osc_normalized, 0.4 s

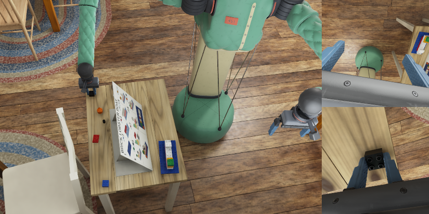R 338 -812 22, 0 0 -100, 13 -99 0, 30. L 836 77 524, 0 0 -100, 0 -100 0, 110. Base. Camera 1369 -427 1467, -55 2 -84, -3 100 5

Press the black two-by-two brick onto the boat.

[-0.061, 0.094, 0.167, 0.000, 0.000, 0.000, 1.00, 0.003, -0.005, -0.002, 0.000, 0.000, 0.000, -1.00, 0.000, 0.000, 0.000]
